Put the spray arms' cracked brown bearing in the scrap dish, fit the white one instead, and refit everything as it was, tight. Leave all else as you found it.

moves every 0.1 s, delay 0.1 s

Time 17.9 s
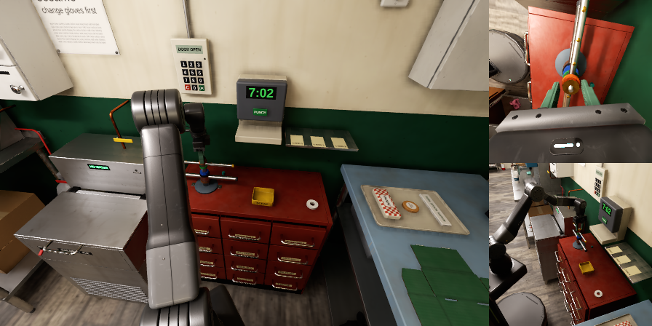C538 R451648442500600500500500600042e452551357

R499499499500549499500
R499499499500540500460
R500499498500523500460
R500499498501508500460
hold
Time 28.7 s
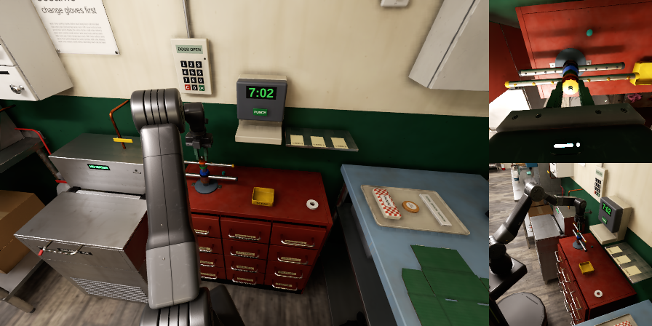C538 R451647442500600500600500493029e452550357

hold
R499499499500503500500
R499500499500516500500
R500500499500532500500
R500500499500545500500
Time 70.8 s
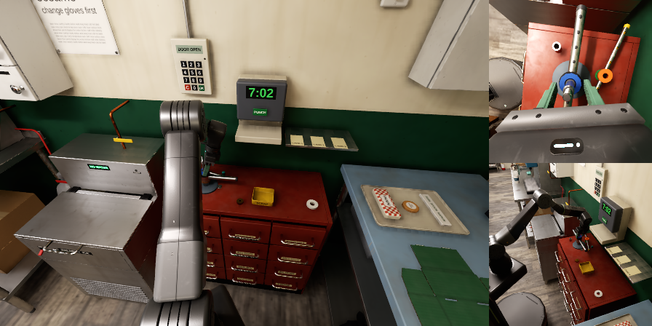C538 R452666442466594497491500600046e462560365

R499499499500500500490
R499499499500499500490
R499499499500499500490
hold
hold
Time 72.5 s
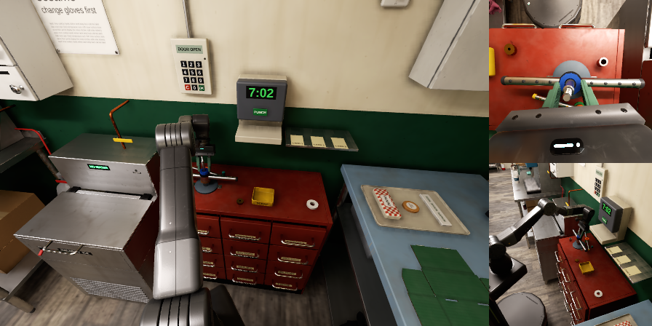C538 R451666442503594466400500494038e451580374

R498499498500444500500
R498499498500444500500
R499499498500444500500
R499499497500444500500
R499499497500444500500
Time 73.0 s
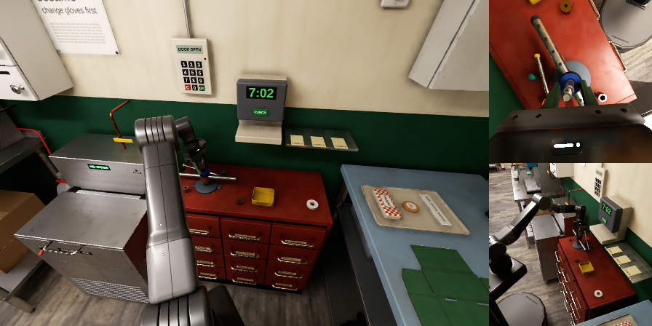C538 R451666442530594485454501411038e442573369

R500499497500444500500
R500499497500444500500
R500499498500444500500
R501499498500444500500
R501499498500445500500
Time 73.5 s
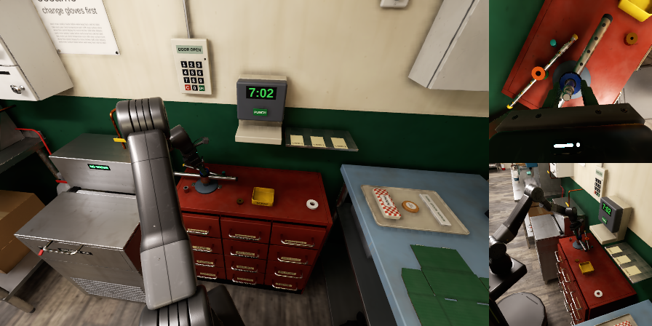C538 R451666442529594519553501415038e442556359

R501499498500449500500
R501499498500452499500
R501499498500455499500
R501499499500459500514
R501499499500471499500
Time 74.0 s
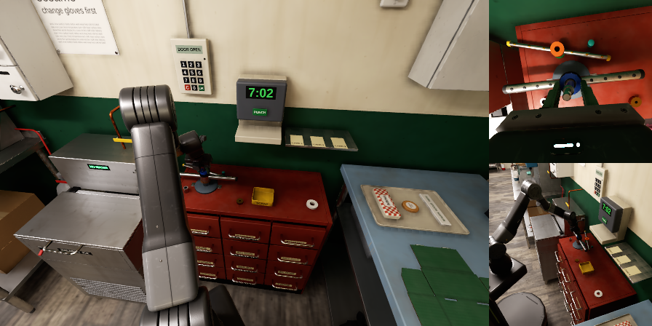C538 R451666441503594534599501490038e449548354

R500499499500486499500
hold
hold
R501499499500511500500
R500499499500526500500
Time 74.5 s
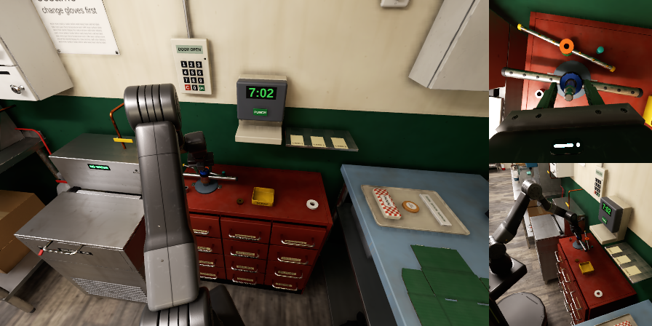C538 R451665441497594534600500508052e451547354

R499500499500538500500
R498500499500544500500
R499499500501547500500
R499499500501551500500
R500499500500554500500
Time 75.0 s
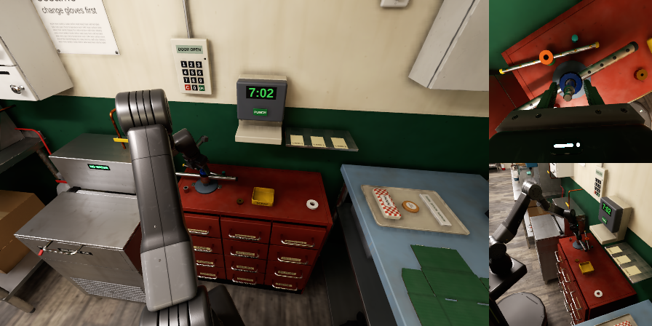C538 R451666442521594527578500437052e445550355

R499499500500555500500
R500499500500556500500
R500499499500556500500
R501499499500556500500
R501500500500555500500
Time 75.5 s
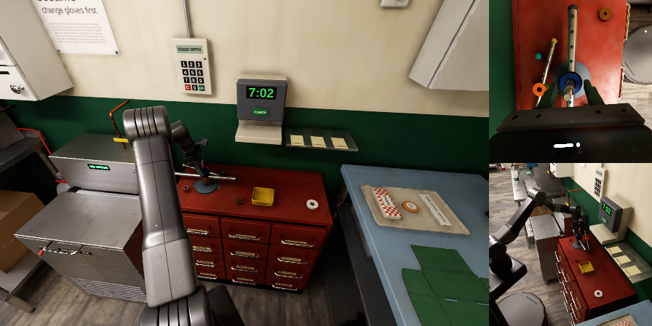C538 R451665442534594496486500401052e440564363

R501500500500555500500
R500499499500555500500
R501499499500556500500
R501499499500556500500
R501499499500555501500
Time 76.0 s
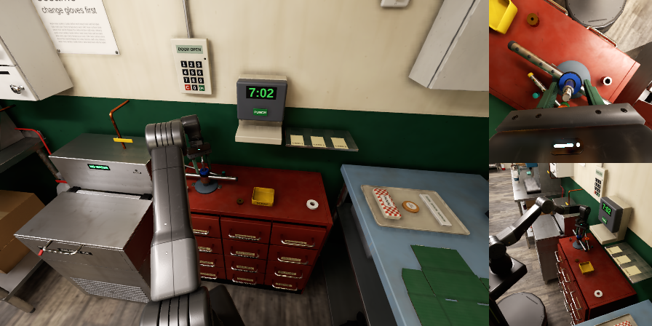C538 R451666442514594469408501461052e446578372

R501499499500555501500
R501499499500555500500
R501499498500555500500
R501498498500556500500
R500498498500556500500
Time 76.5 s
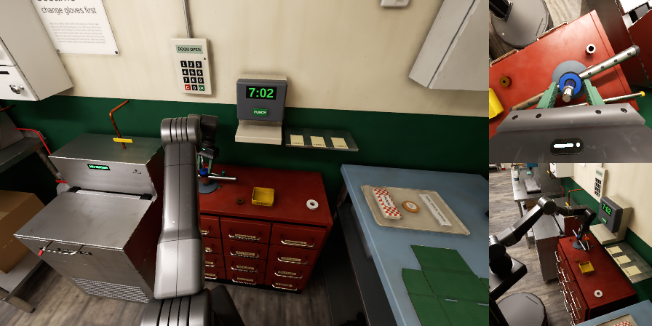C538 R452666442480594473419500559052e456575373

R500499498500553500500
R500499498500547500500
R500499498500537500460
R500499498500520500460
R500499499501506500460
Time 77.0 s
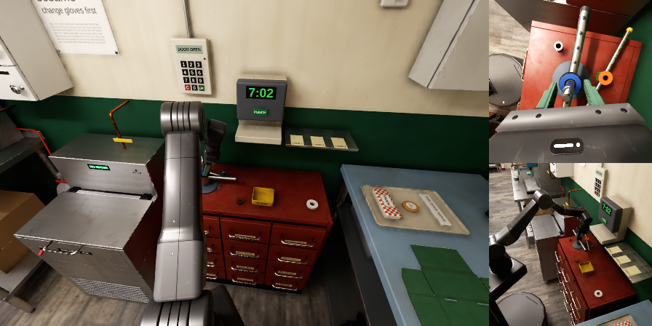C538 R452666442466594496490500599050e462561366

R500499499501500500460
hold
hold
hold
hold
R499499499500484500500
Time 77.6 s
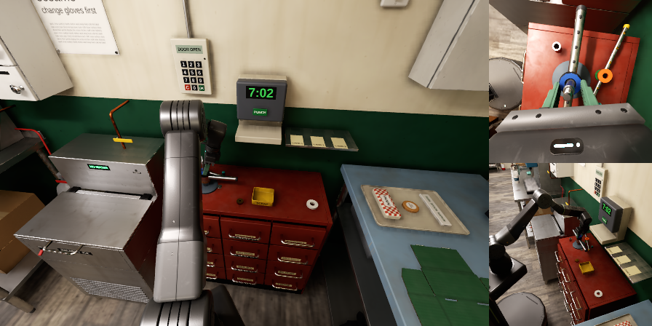C538 R452666442466594497491500600038e462560365

R499499500500467500500
R499499500500455500500
R499499500501449500500
R498499500501446500500
R498499500500446500500
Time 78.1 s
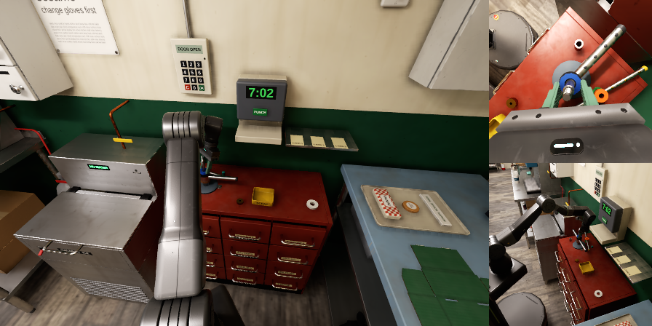C538 R452666442476594475429500570038e459570371

R498499499500446500500
R498499499501446500500
R498499499501445501500
R498499498500445500500
R498499498500445500500
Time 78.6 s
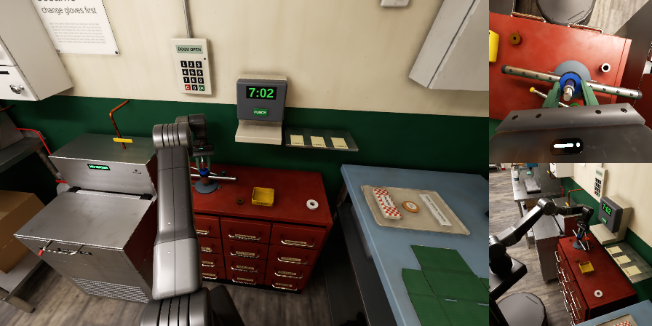C538 R451666442508594467403500477038e449580374

R498500498500445500500
R499500498500446500500
R499500498500446500500
R499500498500445500500
R499500498500445500500
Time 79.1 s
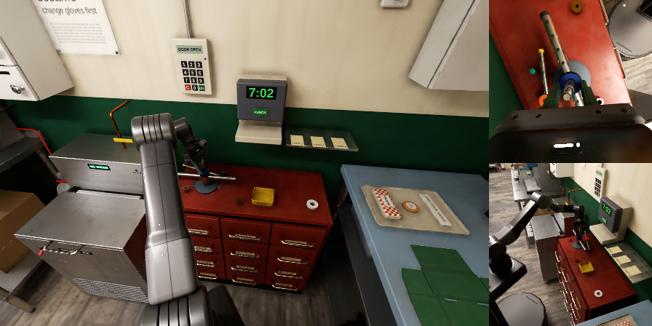C538 R451665442533594489468500405038e441570368

R500500498500445500500
R500500498500445500500
R500500498499446500500
R500500498499446500500
R501500498500448500500
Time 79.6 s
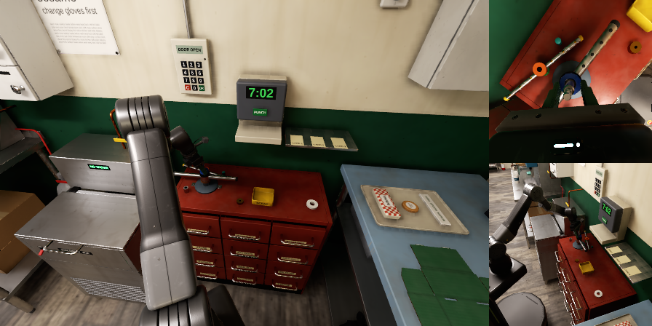C538 R451665442526594522564500423038e442555358

R501500498500450500500
R501500498499454500500
R501500498500460500500
R501499499500474500500
R500498499
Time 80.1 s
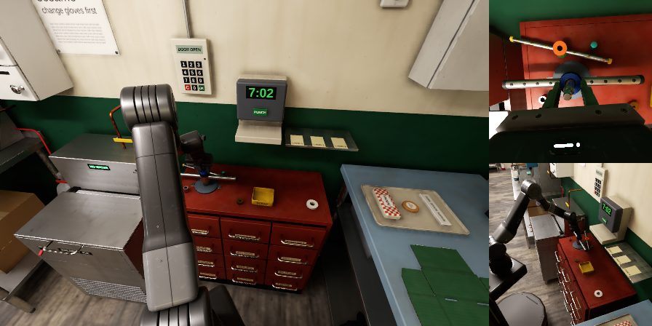C538 R451665441501594535600500495038e449547354

R499497499
hold
hold
R500499499
R500498499
R500487499
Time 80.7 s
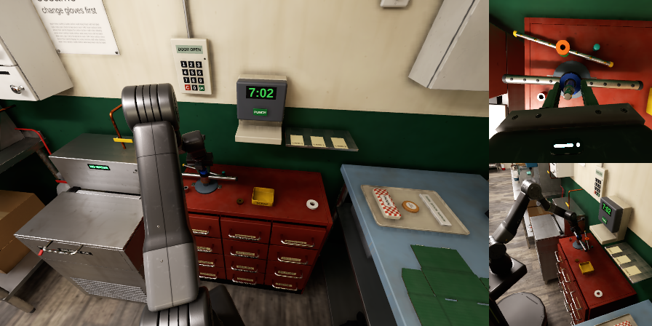C538 R451665441500594534600500499038e451547353

R500471499
R500455498
R500446498
R502453497
R504467496500501500500
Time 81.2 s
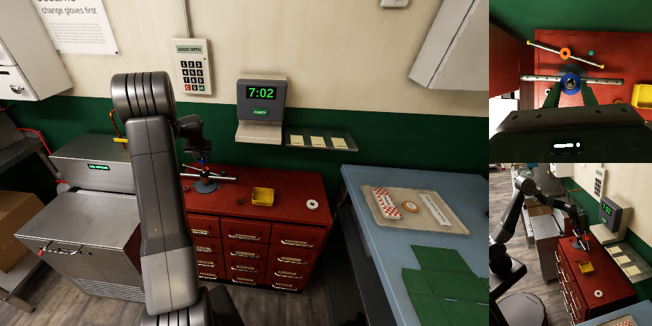C538 R451645441500594535600500499038e452539346

R515487488500505500500
R527503478500510500500
R532520474500516500500
R531534475500521499500
R525545480500524499500
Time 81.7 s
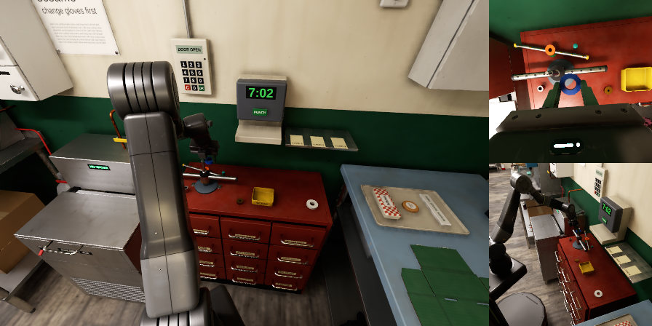C538 R463645432506594534598501481038e456533340

R519550484500526500500
R513553488500526500500
R509554491500525500500
R506553494501521500500
R504551496501516500500
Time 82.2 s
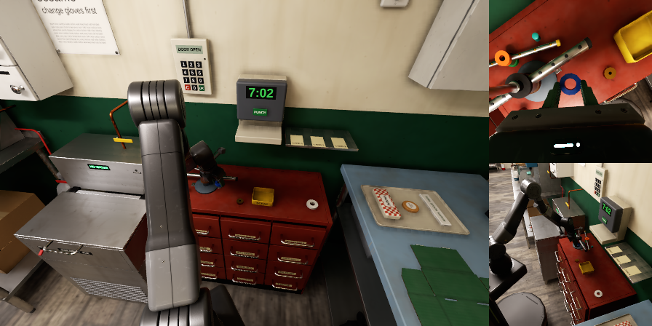C538 R471674426521594527579500439038e455544352

R501540497500510500500
R500525498
R500511499
hold
R500501499
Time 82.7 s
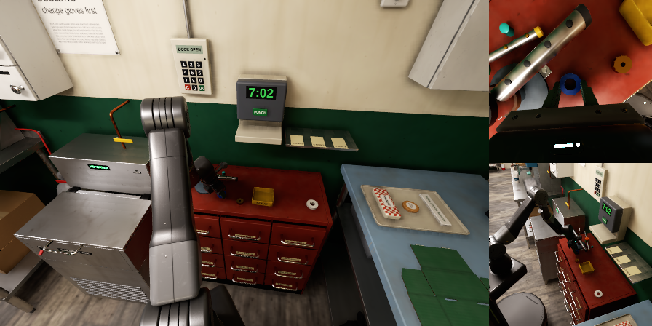C538 R472689425524594524571500430038e453557362

R500501499500501500500
hold
R500501499500500500518
hold
hold
hold
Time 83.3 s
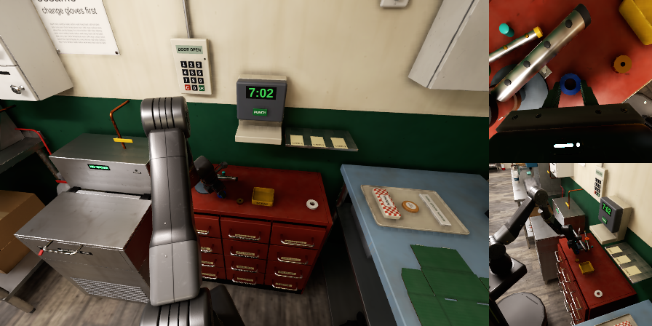C538 R472689425524594524571500429038e453557362

R499500500
hold
R499499500
R498488498
R497472497501500500486
R490456492500501500500
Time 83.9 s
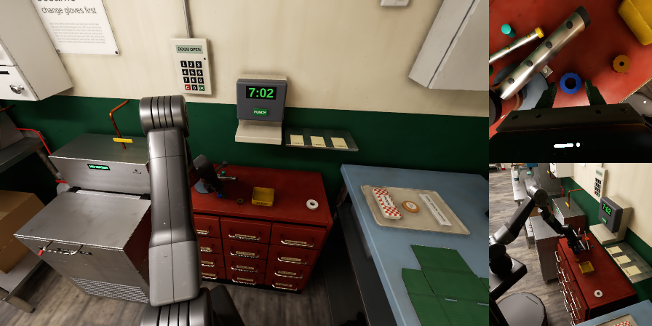C538 R471686424524594524571500429056e453556361

R481447488499503501500
R473445490498507502500
R470447495497511503500
R468452504496516504500
R468458513495520506500
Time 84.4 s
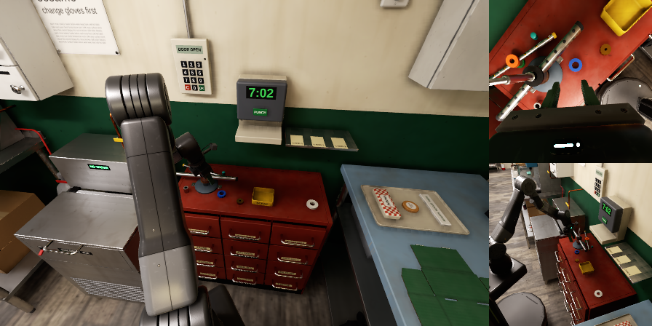C538 R459659422523595519561501421042e449540346

R469470523495523508500
R471483531496526509500
R476501534496527510500
R482518532497528511500
R489534525499527510500
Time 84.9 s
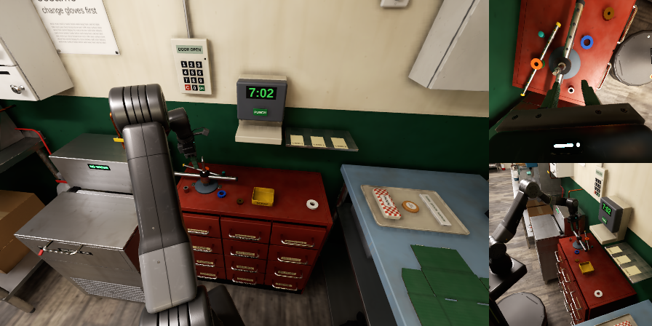C538 R444650437512599502520500402042e445547352

R493543517500524509500
R497544508501517507500
R499539503501510504500
R500530500501505502500
R500521499500501501460
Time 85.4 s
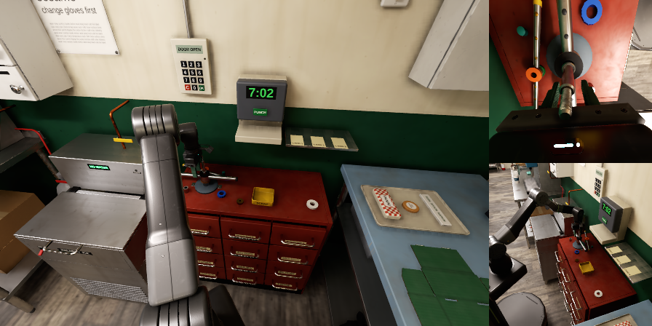C538 R442672443500600500486500401042e445563364

R500511498500500500460
R500503499501500500460
hold
R500498499500500500460
hold
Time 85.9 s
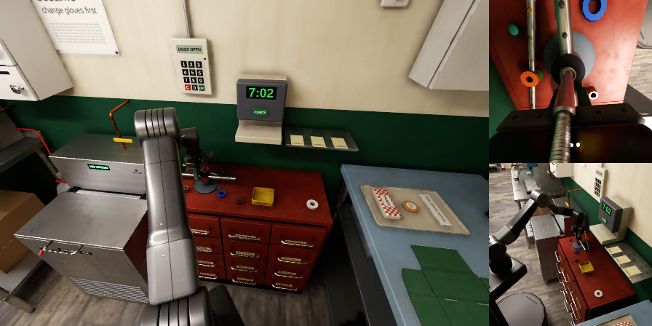C538 R442676443500600500486500401021e445566366

hold
hold
R500486499
R500472499
R500456499
R500448498
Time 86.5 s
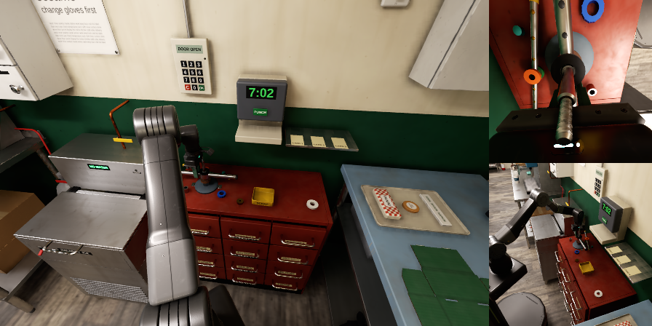C538 R442671443499600500486500401021e446563364

R500444499
R500446499
R500454499
R499464497
R497477490
